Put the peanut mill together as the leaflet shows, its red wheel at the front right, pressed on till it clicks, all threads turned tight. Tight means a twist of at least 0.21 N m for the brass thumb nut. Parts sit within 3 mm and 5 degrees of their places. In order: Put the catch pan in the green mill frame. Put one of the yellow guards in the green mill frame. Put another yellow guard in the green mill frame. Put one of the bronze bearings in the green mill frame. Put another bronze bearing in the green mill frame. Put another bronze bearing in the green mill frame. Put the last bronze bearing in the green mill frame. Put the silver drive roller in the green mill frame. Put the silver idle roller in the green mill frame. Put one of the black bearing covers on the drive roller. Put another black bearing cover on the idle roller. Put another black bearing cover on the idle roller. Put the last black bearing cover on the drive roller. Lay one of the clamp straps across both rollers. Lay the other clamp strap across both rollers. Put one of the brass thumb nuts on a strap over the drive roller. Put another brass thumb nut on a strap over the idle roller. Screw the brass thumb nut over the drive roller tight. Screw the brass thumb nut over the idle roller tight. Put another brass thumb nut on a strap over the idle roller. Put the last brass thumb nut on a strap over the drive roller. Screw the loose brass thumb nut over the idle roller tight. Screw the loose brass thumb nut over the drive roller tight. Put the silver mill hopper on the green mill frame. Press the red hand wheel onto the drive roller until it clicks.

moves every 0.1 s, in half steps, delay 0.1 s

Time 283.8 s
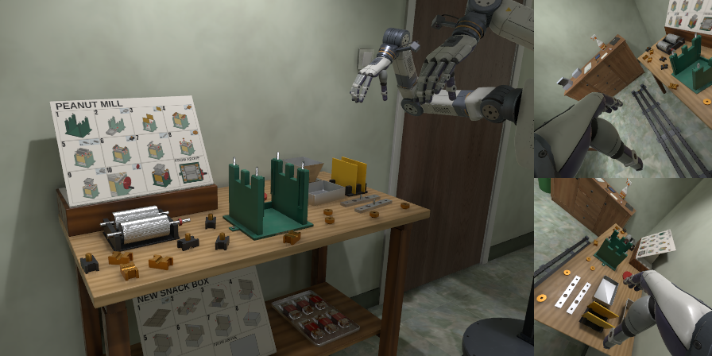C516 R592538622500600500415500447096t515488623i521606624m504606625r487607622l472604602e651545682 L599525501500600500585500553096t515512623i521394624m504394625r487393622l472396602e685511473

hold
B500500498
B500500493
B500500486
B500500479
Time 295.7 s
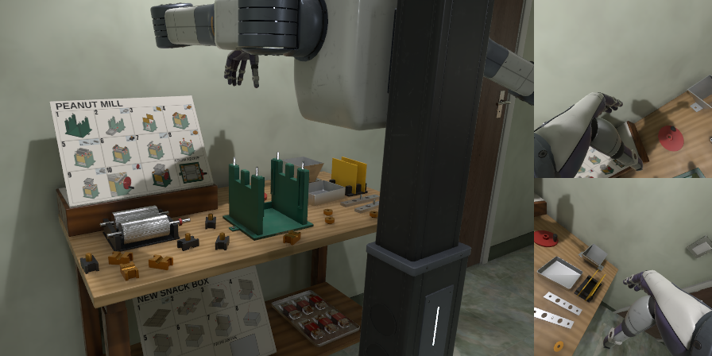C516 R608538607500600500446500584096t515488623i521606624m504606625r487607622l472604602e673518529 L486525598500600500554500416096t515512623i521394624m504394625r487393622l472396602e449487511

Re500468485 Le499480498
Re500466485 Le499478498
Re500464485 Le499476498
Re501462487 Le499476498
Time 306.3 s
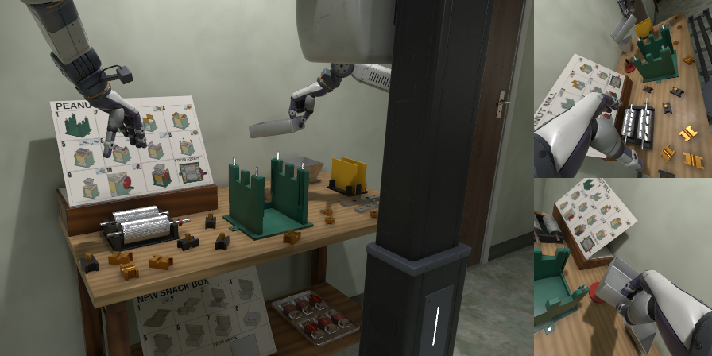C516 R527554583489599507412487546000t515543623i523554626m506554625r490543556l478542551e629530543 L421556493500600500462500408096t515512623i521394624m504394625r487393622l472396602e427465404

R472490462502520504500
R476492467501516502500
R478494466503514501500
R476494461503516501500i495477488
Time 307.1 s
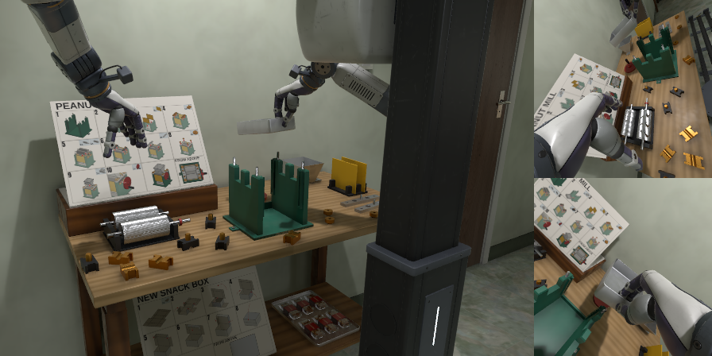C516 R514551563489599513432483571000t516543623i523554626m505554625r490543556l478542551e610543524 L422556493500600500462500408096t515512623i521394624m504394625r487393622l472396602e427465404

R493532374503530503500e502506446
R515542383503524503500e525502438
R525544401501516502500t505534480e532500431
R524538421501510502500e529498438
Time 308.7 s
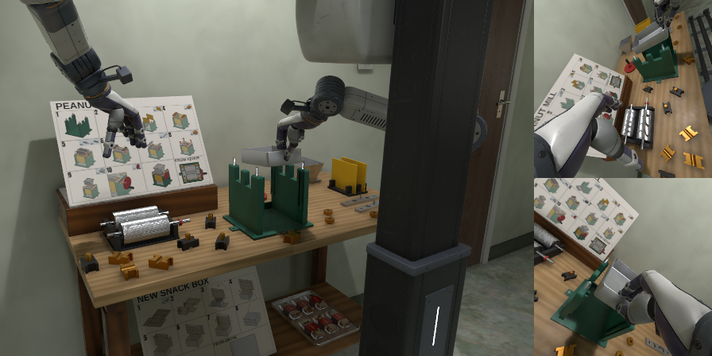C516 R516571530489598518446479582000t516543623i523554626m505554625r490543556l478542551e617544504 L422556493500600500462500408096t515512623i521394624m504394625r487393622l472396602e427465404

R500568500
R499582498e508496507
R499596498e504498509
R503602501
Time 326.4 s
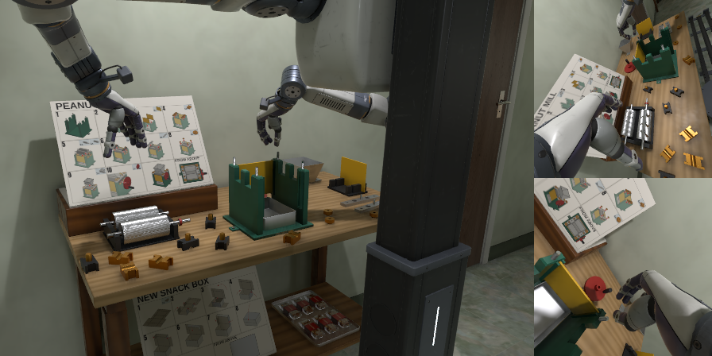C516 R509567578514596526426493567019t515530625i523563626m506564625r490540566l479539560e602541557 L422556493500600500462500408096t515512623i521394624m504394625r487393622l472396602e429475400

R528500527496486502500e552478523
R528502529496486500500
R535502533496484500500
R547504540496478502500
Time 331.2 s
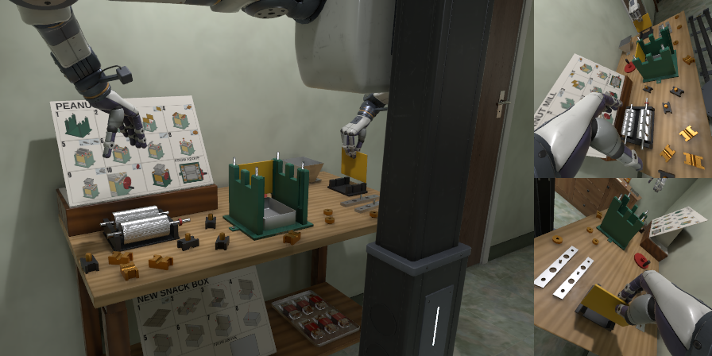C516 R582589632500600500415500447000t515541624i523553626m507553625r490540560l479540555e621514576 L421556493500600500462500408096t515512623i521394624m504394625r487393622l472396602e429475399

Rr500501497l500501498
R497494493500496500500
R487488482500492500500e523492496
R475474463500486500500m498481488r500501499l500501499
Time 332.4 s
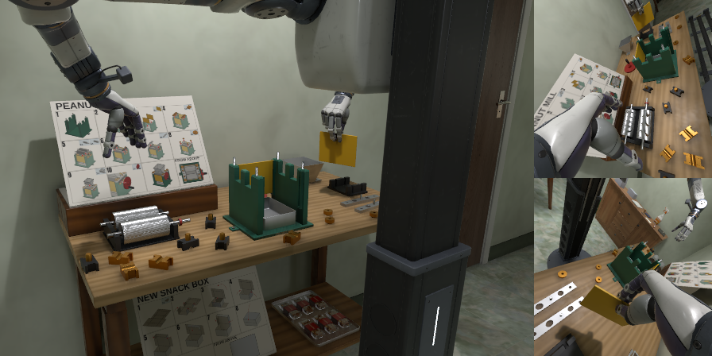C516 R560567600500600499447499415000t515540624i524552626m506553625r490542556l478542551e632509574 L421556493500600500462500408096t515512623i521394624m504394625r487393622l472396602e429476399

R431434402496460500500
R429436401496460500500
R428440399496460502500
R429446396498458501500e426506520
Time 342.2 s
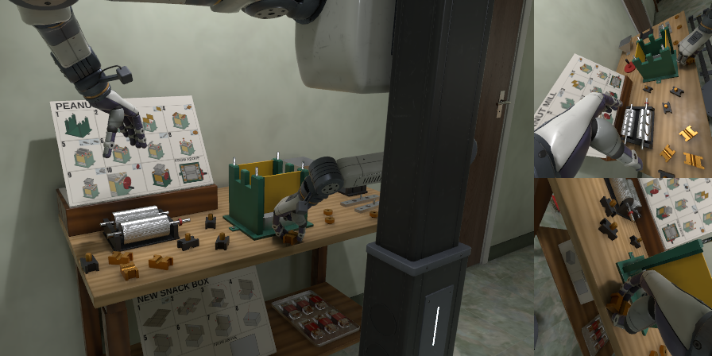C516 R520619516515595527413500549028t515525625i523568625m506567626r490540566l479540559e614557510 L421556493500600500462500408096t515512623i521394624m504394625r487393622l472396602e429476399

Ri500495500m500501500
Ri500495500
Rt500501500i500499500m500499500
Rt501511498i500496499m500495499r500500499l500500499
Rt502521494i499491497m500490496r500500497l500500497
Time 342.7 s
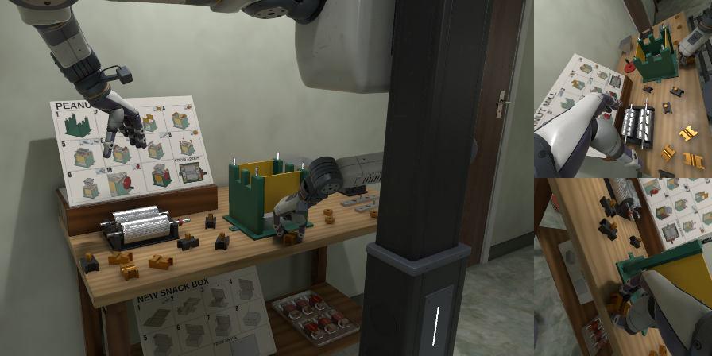C516 R520619516515595527413500549028t515524625i524566626m506567625r490540566l479540559e614557510 L421556493500600500462500408096t515512623i521394624m504394625r487393622l472396602e429476399

Rt503527492i498487496m499488495
R502500499t502525492r500500497
R500486500t502525492i498486496m499488495r500500497l501501498e500500509
R500470500t501521493i499488496m500489496l501501498
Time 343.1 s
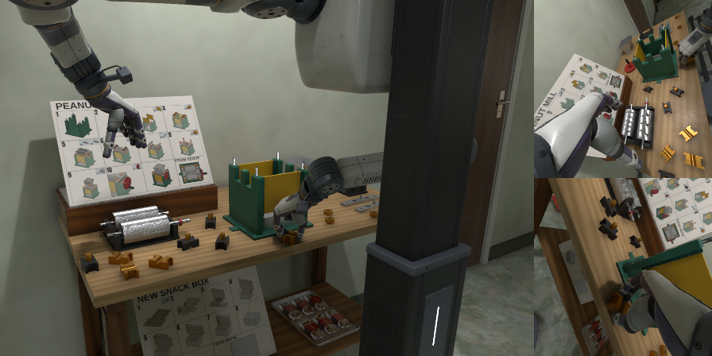C516 R520618516515595527413500549024t515527624i523565625m506565625r490540562l479540556e615557510 L421556493500600500462500408096t515512623i521394624m504394625r487393622l472396602e429476399

R498460501t501519495i499490497m500491497r500500497l501501498
R500460500t501517495r500501497l500500498
R498472501t502520494i499489497m499490496l500500498
Rt502523493i499488497m499489496r500501497l500500498
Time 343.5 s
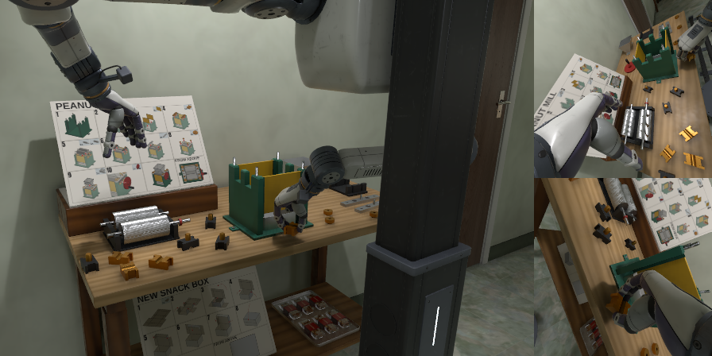C516 R520612516515595527413500549024t515526624i523565625m506565625r490540559l479541554e615557511 L421556493500600500462500408096t515512623i521394624m504394625r487393622l472396602e429476399

Rt502525492i499487496m499488495l500501498
Rr500501498
Rr500501499l500501499
R499490498502494499500
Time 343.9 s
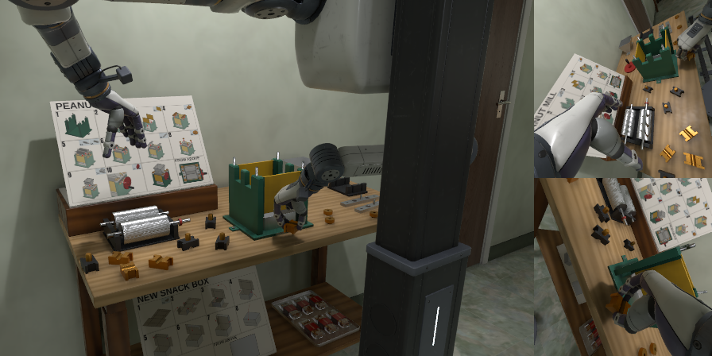C516 R520611516515595527413500549024t515526624i524565625m506565625r490542556l478542551e615557511 L421556493500600500462500408096t515512623i521394624m504394625r487393622l472396602e429476399

R498472495502486499500
R495446489500472500500r499501499
R493418484500458500500
R487394482500444500500e505486570
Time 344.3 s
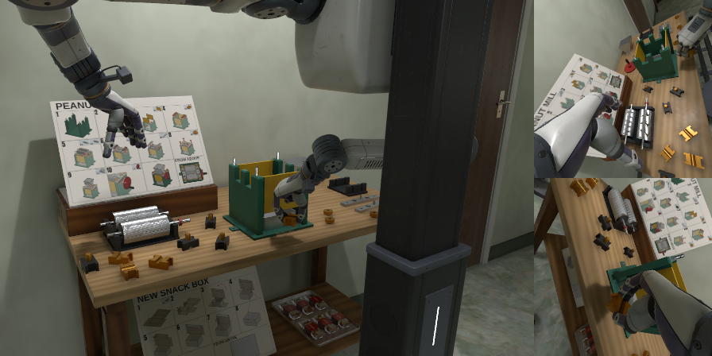C516 R519604515511595529407500537024t515526624i524565625m506565625r490542556l478542551e616557513 L421556493500600500462500408096t515512623i521394624m504394625r487393622l472396602e429476399

R481376487500434500500e488484589
R471374500498432501500e468480600
R464388518500440500500e452478598
R463414530500456500500e451478586
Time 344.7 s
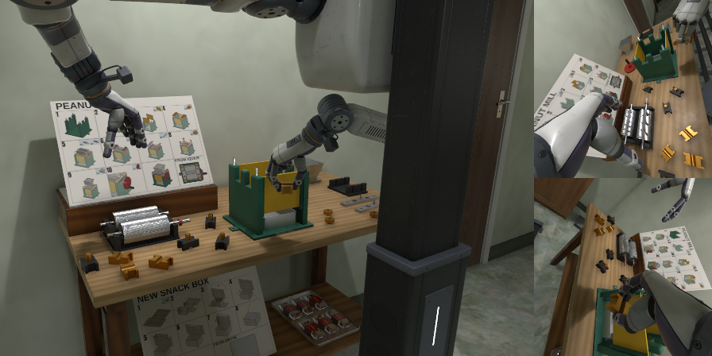C516 R514580513498595531400499494024t515526624i524565625m506565625r490543556l478542551e615554529 L422556493500600500462500408096t515512623i521394624m504394625r487393622l472396602e429475400

R469442529500472500500
R478464523497482499500
R480474520498488501500
R477474526500486500500
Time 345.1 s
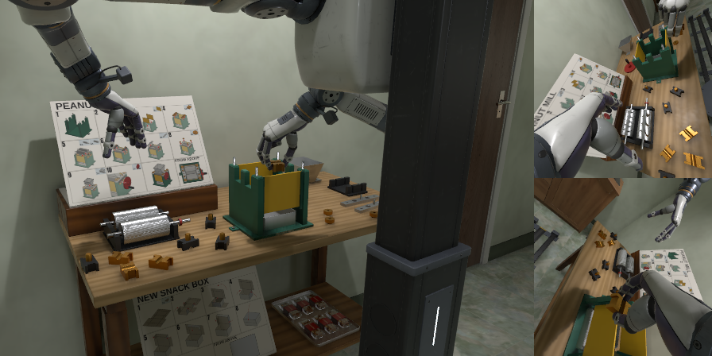C516 R508569519492595530403500474024t515526624i524565625m506565625r490543556l478542551e606549544 L421556493500600500462500408096t515512623i521394624m504394625r487393622l472396602e429476399

R467470535500482500500
R453476546500474500500
R434492552500468500500
R435514545500468500500
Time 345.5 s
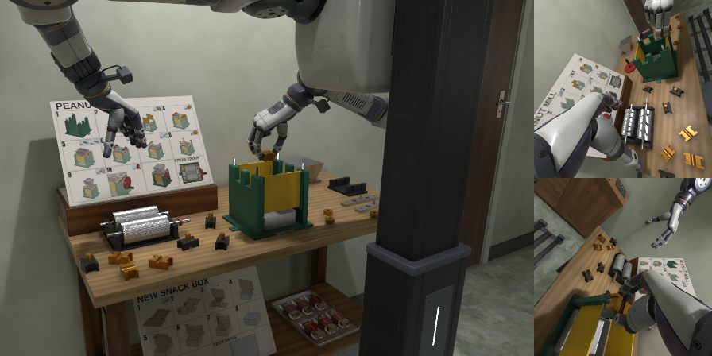C516 R499565527487595528409500458024t515526624i524565625m506565625r490543556l478542551e598543554 L421556493499600500462500408096t515512623i521394624m504394625r487393622l472396602e429476399

R451532529498476501500
R475542513498486501500
R491542504
R499532498
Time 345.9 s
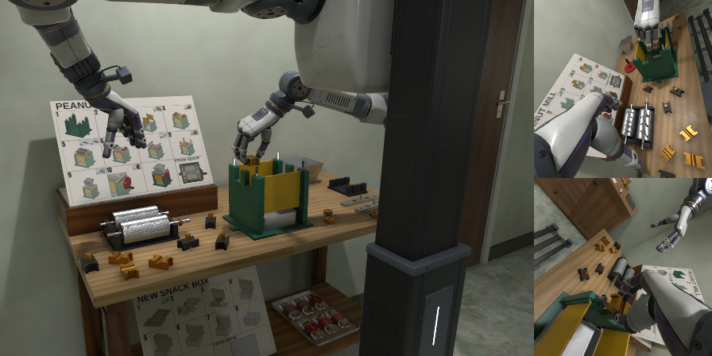C516 R492571531484595526415500448024t515526624i524565625m506565625r490543556l478542551e595541557 L421556493500600500462500408096t515512623i521394624m504394625r487393622l472396602e429476399

hold
hold
hold
hold
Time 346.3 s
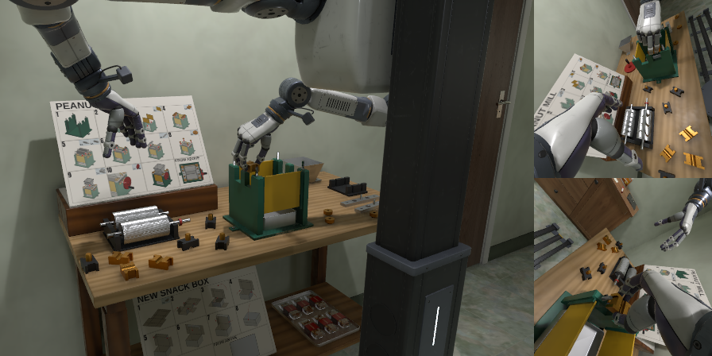C516 R492574531483595526415499448024t515526624i524565625m506565625r490543556l478542551e596542556 L421556493500600500462500408096t515512623i521394624m504394625r487393622l472396602e429476399

R501502502
R502506504500502500500
R502512504
R501518502
R500524500
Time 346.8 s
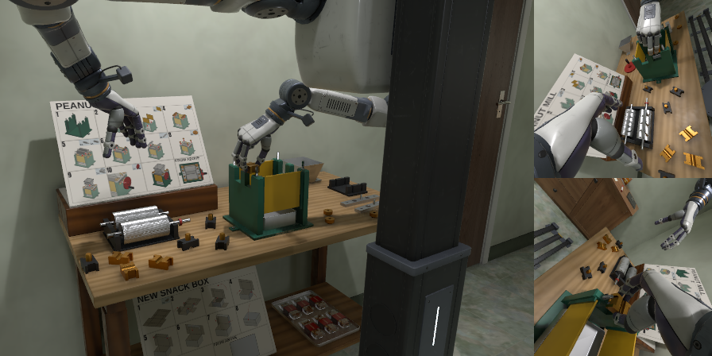C516 R492576532484595526414499449024t515526624i524565625m506565625r490543556l478542551e597542556 L421556493500600500462500408096t515512623i521394624m504394625r487393622l472396602e429476399

R500526500
R500530500
R500534500
R500534500
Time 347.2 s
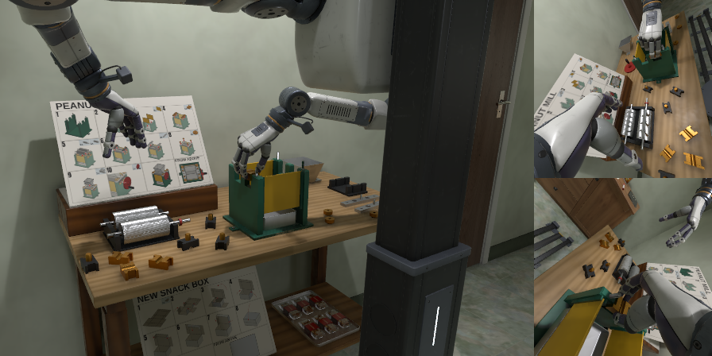C516 R492581532484595526414499449024t515526624i524565625m506565625r490543556l478542551e598543554 L421556493500600500462500408096t515512623i521394624m504394625r487393622l472396602e429476399

R500526500
R502514499
Rt503525491i497487495m500488495r500501500
hold
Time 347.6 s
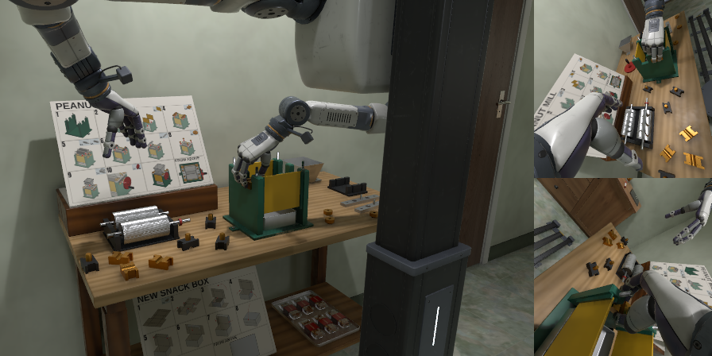C516 R492586532484595526414499449024t514526624i524565625m506565625r490543556l478542551e598544553 L421556493500600500462500408096t515512623i521394624m504394625r487393622l472396602e429475399

R500500500
hold
Rt502513497i499493498m500494498
Rt500500501i501500500m499500500
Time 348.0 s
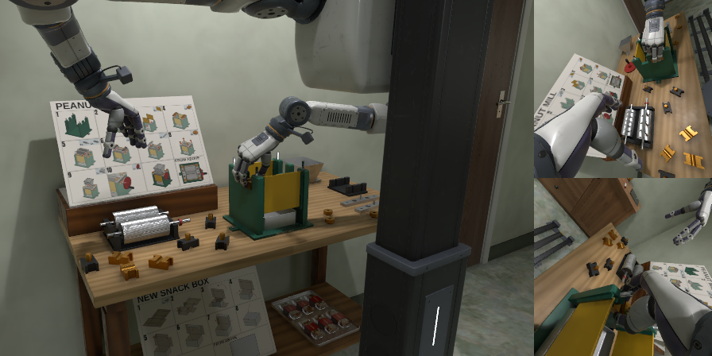C516 R492586532484595526414499448024t514526624i523565625m507565625r490543556l478542551e598544553 L421556493500600500462500408096t515512623i521394624m504394625r487393622l472396602e429476399

Rt500498500i500502500m500502500
Rt500496500i500504500m500504500
R500494500t500495499i500507500m500507500r500499502l500499501
R500482500r500498505l500500503
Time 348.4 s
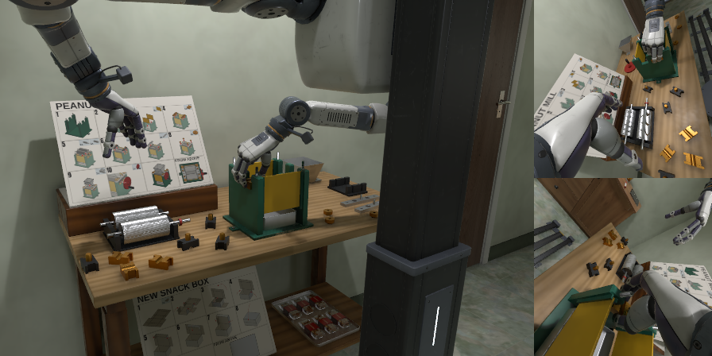C516 R492586532484595526414499449029t514523624i523567625m506568625r490543556l478542551e598544553 L421556493500600500462500408096t515512623i521394624m504394625r487393622l472396602e429476399

R500466500t501498500r500499504l500499503
R501452502r500499506l501498506
R500448500r500499505
R500458500r500499504l500500503
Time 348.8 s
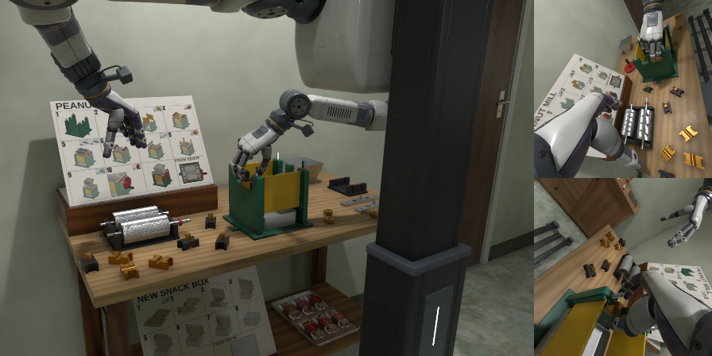C516 R492580532483595526414499448039t515520624i523573625m506573625r490541561l478540555e598543554 L421556493500600500462500408096t515512623i521394624m504394625r487393622l472396602e429476399

R500472500r500500502l500500502
Rr500500502
hold
hold
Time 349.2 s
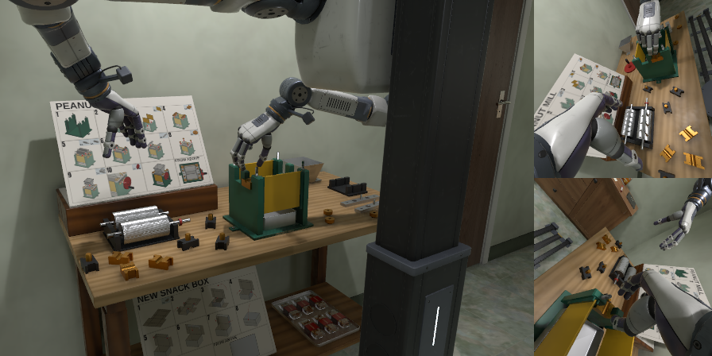C516 R492574532484595526414499449039t515520624i523573625m506573625r490541566l478539559e596542556 L421556493500600500462500408096t515512623i521394624m504394625r487393622l472396602e429476399

hold
Lr500502500
Li501500500m501500500r500520501l501508504
Li502500500r501552487l503537506
Li502500500m502500500r502562457l507561486
Lr502542447l506553460
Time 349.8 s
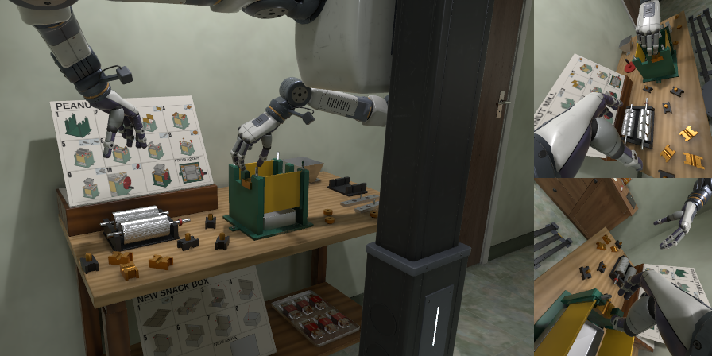C516 R492574532484595526414499449039t515520624i523573625m506573625r490541566l478539559e596542556 L421556493500600500462500408096t515512623i522395624m505394625r488433616l474421609e429476399

Lr502514461l505526456
Lr501501487
Lr500500498
R501500502 L502502499t500495501i501508501m500506500r500500497l500500495
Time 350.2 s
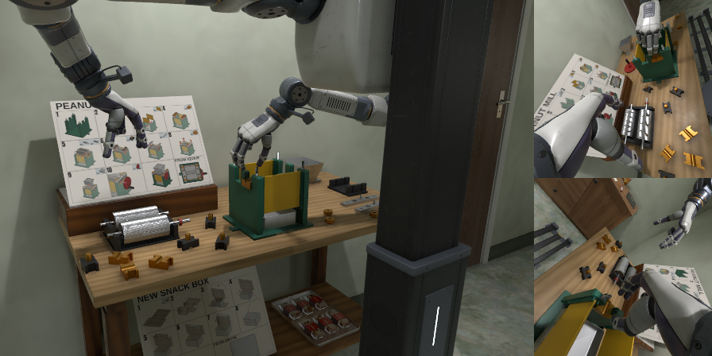C516 R492574532484595526414499449039t515520624i523573625m506573625r490541566l478539559e596542556 L421556493500600500462500408096t515512623i523394624m506394625r490460569l479461564e429476399

R513496509497502499500 L506514495501500502500t500488501i501515501m500512500
R527494521497506499500 L514530492502498504500t500487501i500514501m500512500
R550490537497510497500 L522554486503496507500t500487500i500511500m500512500
R568488548495512498500 L530572480505496511500t500488500i500511500m500512500
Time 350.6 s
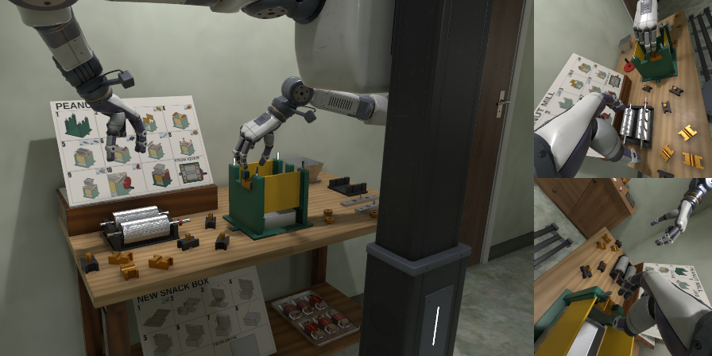C516 R494573534485596525413499450039t515520624i523573625m506573625r490541566l478539559e599541557 L423559492499600500462500407080t515502624i524408626m506404625r490460566l479461560e429476399

R588482563492516497500 L537588475506494513500t500487500i500511500m500512500
R598482572491518495500 L538588476505494515500t500488500i500510500m500512500
R605480578491518495500 L532574479504496514500t500496500i500505500m500505500
R605480578491518495500 L524554485504496509500t500497500i500503500m500505500
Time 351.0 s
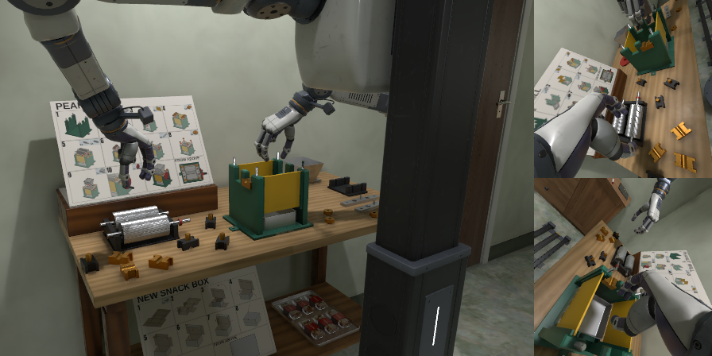C516 R513570547490597522408499461039t515520624i523573625m506573625r490541566l478539559e623532562 L430577487489599504466499406048t515485624i524422626m506421625r490460566l479461560e429477401

R601480573491518495500 L515538489502496505500t500501500m500501500
R588482563491516495500 L512528492502498504500t500492499i500505499m500505499r500499499l500499499
R562488545494512496500 L509524491502500504500t500498500i500501500m500501500r500499500
R537494529 L509526491502498504500t500491499i500504499m500505499r500500499
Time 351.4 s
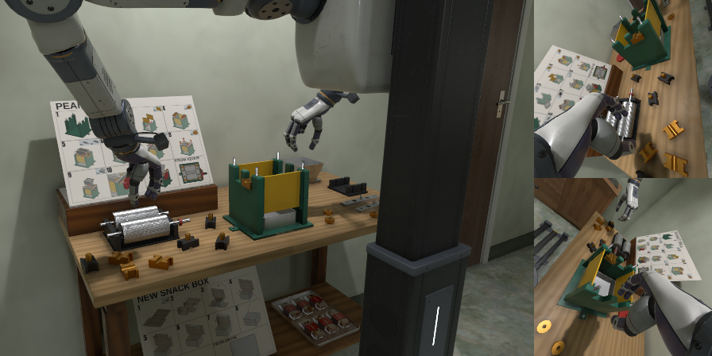C516 R531566559494598517404499471039t515520624i523573625m506573625r490541566l478539559e638521563 L432584485485599505468500405044t515484624i524425625m506423625r490460566l479461560e428479402

R521496517497504499500 L509528491502498504500t500502500i500498500m500499500r500500501
R517498514497504499500 L510528493501498506500t500502500
R513498509 L512528492
R510498508500502500500 L514528492502498505500
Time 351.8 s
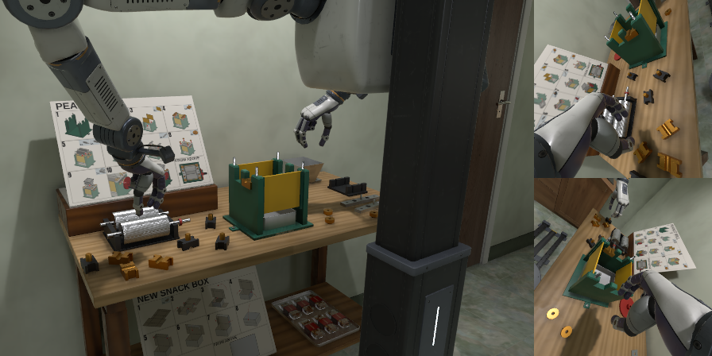C516 R537565564495599515403499475039t515520624i523573625m506573625r490541566l478539559e644515562 L434589483483598506468500405040t515481624i524426625m506425625r490460566l479460559e427481403

R510498507 L512528492502498505500
R510498507499502498500 L512530492502498505500
R509500505 L510528493502498504500
R510498508498502501500 L515536489502498505500
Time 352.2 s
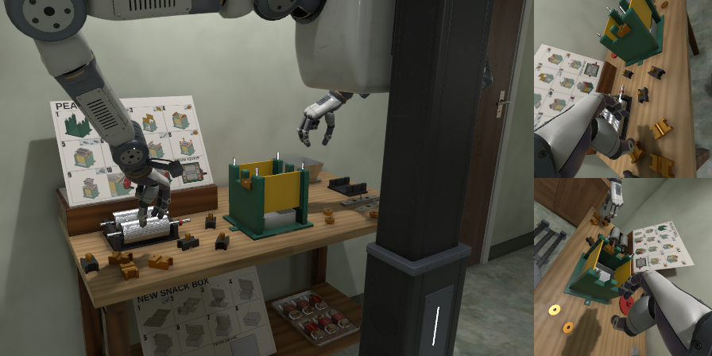C516 R540565565496599515403500476039t515520624i523573625m506573625r490541566l478539559e646513562 L437595482479597507470500405043t515482624i524425625m506424625r490460566l479460559e428487404

R523496516498504501500 L522554486502496510500
R539492528497508499500 L531568482503496512500
R560488545495510498500 L528560483504496509500
R579486559493514499500 L517542488502498505500
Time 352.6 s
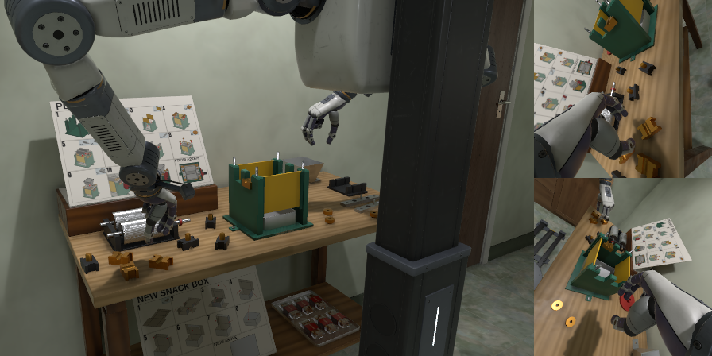C516 R545564569497599514402499479039t515520624i523573625m506573625r490541566l478539559e652505561 L441606479473596508472500404043t515482624i524425625m506424625r490460566l479460559e431497403

R595484569490518498500 L508520494502498504500
R604482574490520498500
R606480579490518498500
R603480577490518498500
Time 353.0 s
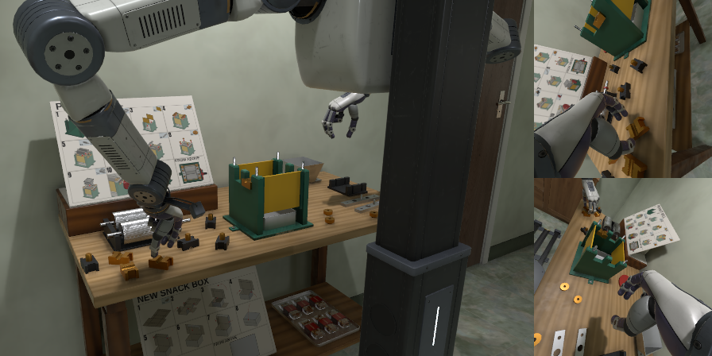C516 R565560583499600508400500492039t515520624i523573625m506573625r490541566l478539559e663485557 L443610478471595509474501404043t515482624i524425625m506424625r490460566l479460559e432500402

R592482568491516500500
R578484557491514500500
R557488543494512501500
R537494527496508500500
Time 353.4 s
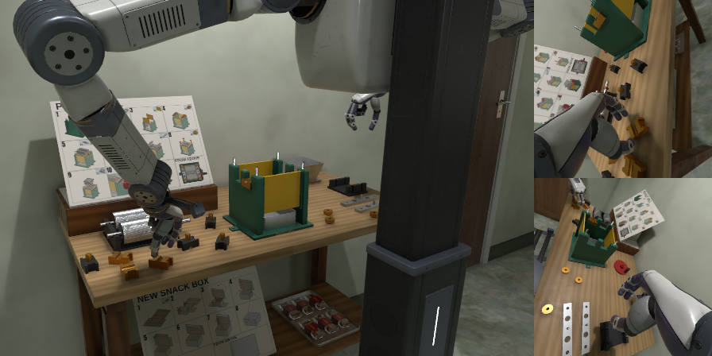C516 R582556595499600502400499502039t515520624i523573625m506573625r490541566l478539559e666473553 L443610478471595509473501404043t515482624i524425625m506424625r490460566l479460559e432499402

R519498513
hold
hold
hold
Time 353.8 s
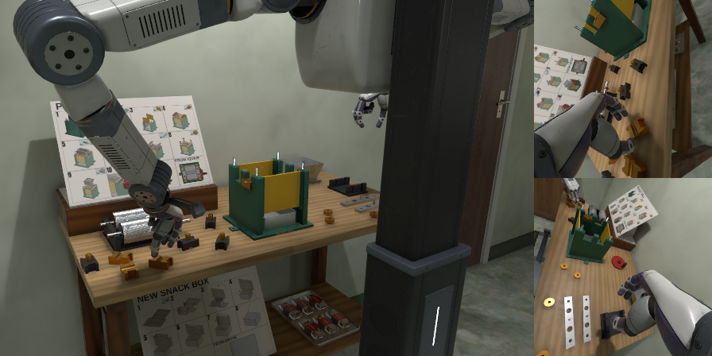C516 R586556598499600500400499504039t515520624i523573625m506573625r490541566l478539559e667472553 L443610478471595509473501404043t515482624i524425625m506424625r490460566l479460559e432499402

L496516502498502501500
L495534504
L497544503
L498540501
L500526500
